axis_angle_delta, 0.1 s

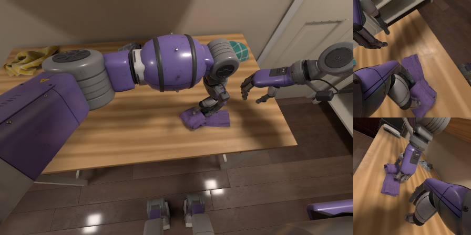R 412 -301 877, 0 0 -100, 53 84 0, 29, tips 15 25 124, 21 69 125, 4 69 125, -12 70 121. L 389 -120 843, -10 52 -85, -16 83 53, 43, tips 15 -18 125, 21 -76 125, 4 -76 125, -13 -76 122. Base. Head -6 63. Camera 146 -6 1302, 45 -4 -89, -10 -100 0

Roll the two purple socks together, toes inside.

right gripper: 2.9; thumb: 0.0 0.0 0.0; middle: 0.0 0.1 0.0
left position: 0.1 -0.6 0.0; rotation: -0.98 -0.17 0.05 5.8; gripper: 4.4; thumb: 0.0 0.0 0.0; index: 0.0 0.0 0.0; middle: 0.0 0.0 0.0; ring: 0.0 -0.1 0.0
base: 0.0 0.0 0.0
head: 0.0 -0.1
